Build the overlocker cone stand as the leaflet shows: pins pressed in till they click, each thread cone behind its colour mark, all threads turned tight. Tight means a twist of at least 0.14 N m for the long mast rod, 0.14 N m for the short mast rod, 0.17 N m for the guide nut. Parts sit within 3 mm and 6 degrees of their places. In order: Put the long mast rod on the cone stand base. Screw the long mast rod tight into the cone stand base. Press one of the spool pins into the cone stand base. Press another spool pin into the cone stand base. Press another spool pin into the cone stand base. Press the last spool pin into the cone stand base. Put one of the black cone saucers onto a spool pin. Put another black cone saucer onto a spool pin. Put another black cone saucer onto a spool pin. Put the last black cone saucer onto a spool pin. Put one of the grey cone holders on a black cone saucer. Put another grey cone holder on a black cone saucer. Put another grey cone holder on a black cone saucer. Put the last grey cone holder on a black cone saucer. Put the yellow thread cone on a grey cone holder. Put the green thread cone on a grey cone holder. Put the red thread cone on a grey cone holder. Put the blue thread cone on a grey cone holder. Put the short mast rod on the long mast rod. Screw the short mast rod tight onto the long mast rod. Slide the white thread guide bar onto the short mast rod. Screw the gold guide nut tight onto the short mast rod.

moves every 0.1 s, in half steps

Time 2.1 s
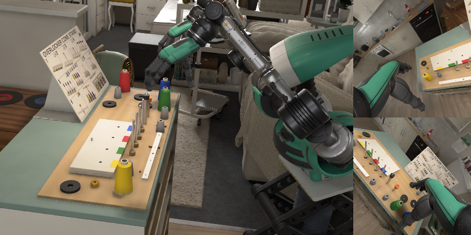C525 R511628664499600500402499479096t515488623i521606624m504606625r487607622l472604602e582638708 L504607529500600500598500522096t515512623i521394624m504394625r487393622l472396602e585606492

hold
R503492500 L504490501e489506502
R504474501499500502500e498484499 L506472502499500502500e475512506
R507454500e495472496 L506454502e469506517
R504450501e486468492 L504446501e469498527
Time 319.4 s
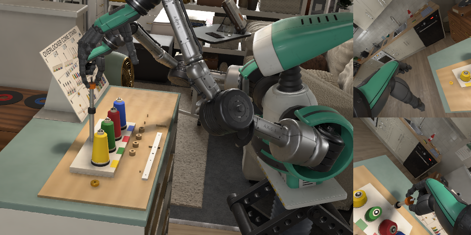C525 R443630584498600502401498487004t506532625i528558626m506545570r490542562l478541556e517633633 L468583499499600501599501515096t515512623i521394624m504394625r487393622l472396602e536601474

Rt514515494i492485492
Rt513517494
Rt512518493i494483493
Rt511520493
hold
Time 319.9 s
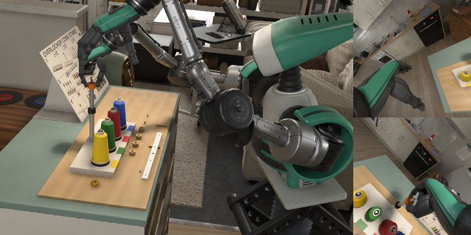C525 R442631584498600502401498487010t517529624i517563626m506545570r490542562l478541556e517633633 L467583499499600501599501515096t515512623i521394624m504394625r487393622l472396602e536601474

Rt503500500i499501500
Rt501496499i499504500
Ri499504500
Rt496497499i503503499
Rt488500500i509500500
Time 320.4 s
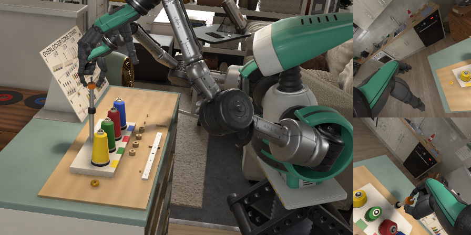C525 R443630584498600502401498487015t519525624i516567625m506545570r490542562l478541556e517633633 L468583499499600501599501515096t515512623i521394624m504394625r487393622l472396602e536601474

R502500501t483504500i515496500
Rt484507500i514493500
Rt494509500i507491499
Rt504513499i497487497
Rt512516498i491483495
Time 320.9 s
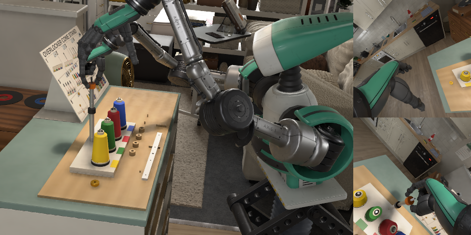C525 R443631584498600502401498487002t502534624i531558625m506545570r490542562l478541556e517633633 L468583499499600501599501515096t515512623i521394624m504394625r487393622l472396602e536601474

Rt515511499
Rt515510498i492487495
R500500500i492487494
Rt514512496i491486493
Rt514514495
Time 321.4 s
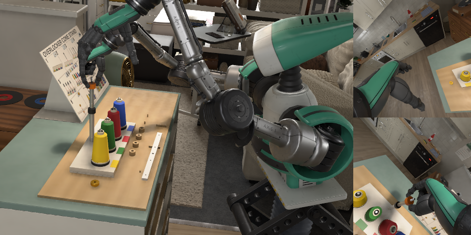C525 R443630584498600502401498487005t507532625i527559626m506545570r490542562l478541556e517633633 L467583499499600501599501515096t515512623i521394624m504394625r487393622l472396602e536601474

Rt514516494i493485493
Rt512518493i494483493
Rt511519493
Rt509520493
Rt503500500i498500500
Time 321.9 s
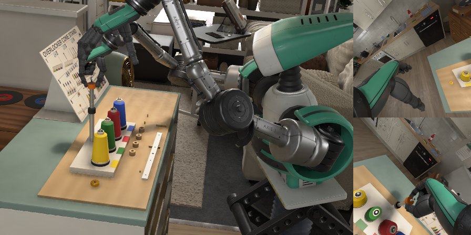C525 R442631584498600502401498487010t518529624i516563626m506545570r490542562l478541556e517633633 L467583499499600501599501515096t515512623i521394624m504394625r487393622l472396602e536601474

Rt501498500i499502500
Rt501496500i499504500
Rt499497499i501503499
Rt492498499i507501499
Rt485502500i513498500
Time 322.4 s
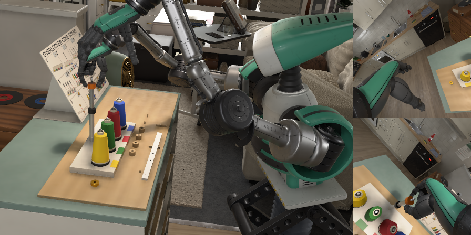C525 R443631584498600502401498487015t517525624i517567625m506545570r490542562l478541556e517633633 L467583499499600501599501515096t515512623i521394624m504394625r487393622l472396602e536601474

Rt483507500i515494500
Rt489509500i510492500
Rt500511499i501489498
Rt510515498i493485496
Rt513516497i490483494
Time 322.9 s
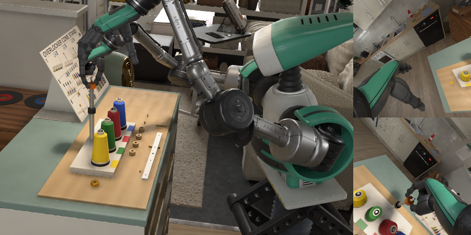C525 R443631584498600502401498487001t503535624i531557625m506545570r490542562l478541556e517633633 L467583499499600501599501515096t515512623i521394624m504394625r487393622l472396602e536601474

Rt515510498i492487495
Rt515510498
Rt515511497i492487494
Rt515513495i492486493
Rt514515495i492485493
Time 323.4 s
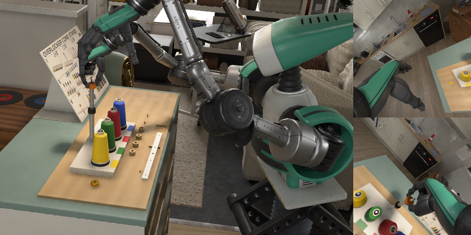C525 R443630584498600502401498487006t508531624i525560626m506545570r490542562l478541556e517633633 L467583499499600501599501515096t515512623i521394624m504394625r487393622l472396602e536601474

Rt513517494
Rt512518493i495483493
Rt511520493i497482493
hold
Rt503499500i497501500
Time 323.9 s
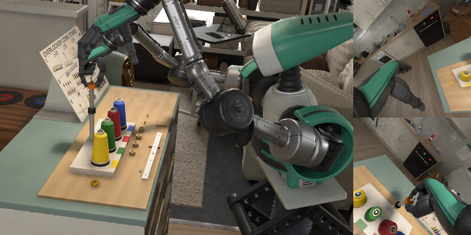C525 R442631584498600502401498487010t518529624i516563625m506545570r490542562l478541556e517633633 L467583499499600501599501515096t515512623i521394624m504394625r487393622l472396602e536601474

Rt501496499i498504500
Ri499504500
Rt495497500i504502500
Rt488500500i511499500
Rt483505500i515495500
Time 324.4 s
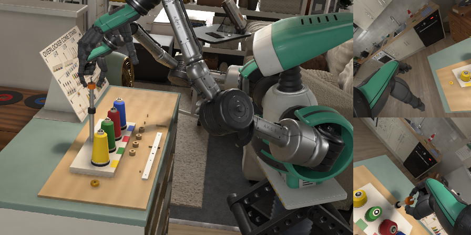C525 R443631584498600502401498487016t514525624i520567626m506545570r490542562l478541556e517633633 L468583499499600501599501515096t515512623i521394624m504394625r487393622l472396602e536601474

Rt486508500i513493500
Rt496510500i505491499
Rt506514499i495487497
Rt513516497i491483494
Rt515511498i492486495
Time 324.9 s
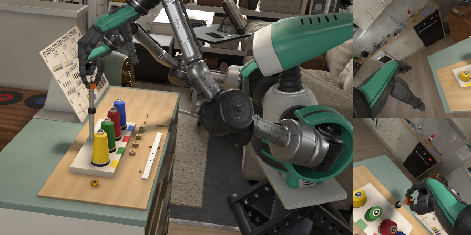C525 R443631584498600502401498487001t503535624i530557625m506545570r490542562l478541556e517633633 L468583499499600501599501515096t515512623i521394624m504394625r487393622l472396602e536601474

R500500500i493487495
Rt514510497i492487494
Rt514512496i492486493
Rt514514495i492486493
Rt514516494i493485493
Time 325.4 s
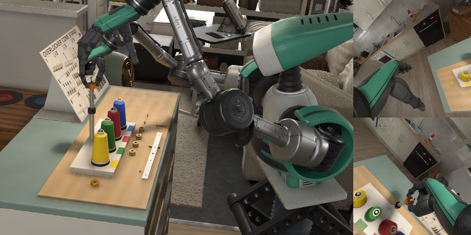C525 R442631584498600502401498487006t509531624i525560626m506545570r490542562l478541556e517633633 L467583499499600501599501515096t515512623i521394624m504394625r487393622l472396602e536601474

Rt513518493i494483493
Ri495482493
hold
Rt504500500i496500500
Rt502497500i499503500
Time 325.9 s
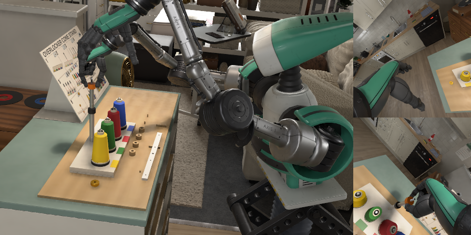C525 R442631584498600502401498487010t518528624i515563626m506545570r490542562l478541556e517633633 L467583499499600501599501515096t515512623i521394624m504394625r487393622l472396602e536601474

Rt501496500i499504500
Rt498497499i502503499
Rt490499500i508501500
Rt484504500i514497500
Rt484507500i515493500
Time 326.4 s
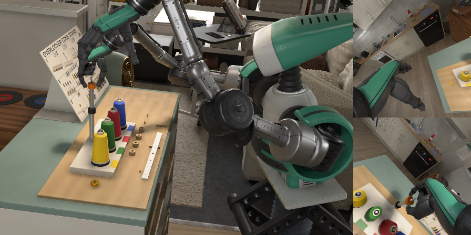C525 R443631584498600502401498487015t510525624i523566626m506545570r490542562l478541556e517633633 L467583499499600501599501515096t515512623i521394624m504394625r487393622l472396602e536601474

Rt492509499i509492499
Rt502512499i499488498
Rt511515498i492484496
Rt513516497i490483494
Rt515510498i492487495
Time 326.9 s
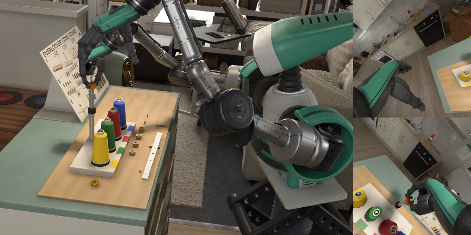C525 R443631584498600502401498487001t503535624i529557625m506545570r490542562l478541556e517633633 L468583499499600501599501515096t515512623i521394624m504394625r487393622l472396602e536601474

Rt515511497
Ri493487494
Rt514514495i492486493
Rt514516494
Rt514517494i493484493
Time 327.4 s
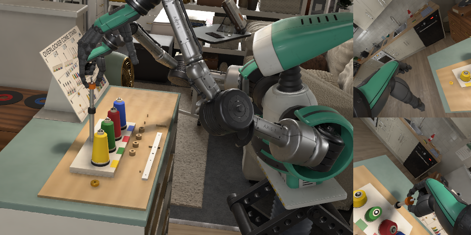C525 R443631584498600502401498487007t509530624i523561626m506545570r490542562l478541556e517633633 L467583499499600501599501515096t515512623i521394624m504394625r487393622l472396602e536601474

hold
Rt511520493
Ri500481493
Rt503499499i498502499
Rt501496500i498504500
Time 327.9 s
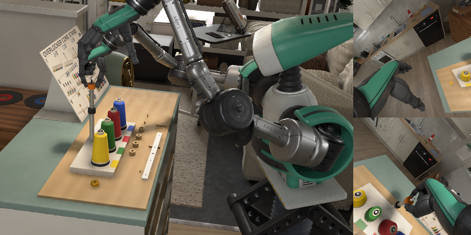C525 R442631584498600502401498487010t519529624i515564626m506545570r490542562l478541556e517633633 L467583499499600501599501515096t515512623i521394624m504394625r487393622l472396602e536601474

Rt499495500i499504500
Rt493497500i505502500
Rt486501500i512498500
Rt483506500i516494500
Rt488509500i512492500
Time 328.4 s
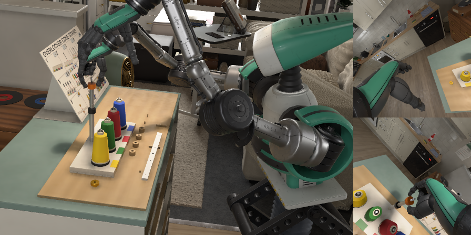C525 R443631584498600502401498487013t506527624i527565626m506545570r490542562l478541556e517633633 L468583499499600501599501515096t515512623i521394624m504394625r487393622l472396602e536601474

Rt498511499i503490498
Rt508514498i494486496
Rt513516497i490483494
Rt515510498i492487495
Rt515510498i492487495
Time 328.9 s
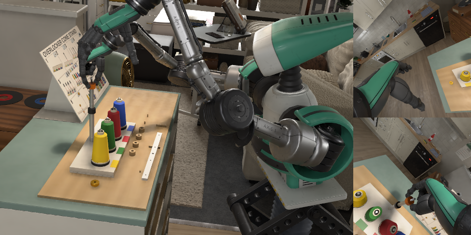C525 R443631584498600502401498487001t503535624i529557625m506545570r490542562l478541556e517633633 L468583499499600501599501515096t515512623i521394624m504394625r487393622l472396602e536601474

Rt515511497i492487494
Rt514513496
Rt514516495i493485493
Rt514517494i494484493
Rt513518493i494483493
